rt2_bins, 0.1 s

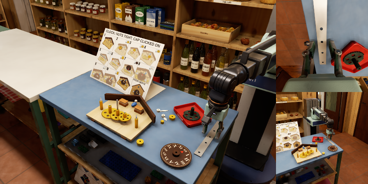R 609 -100 30, 0 0 -100, 0 -100 0, 40. Base. Camera 1303 66 621, -67 -52 -53, -61 79 0

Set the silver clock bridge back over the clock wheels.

0 128 128 126 128 128 128 148 128 128 128
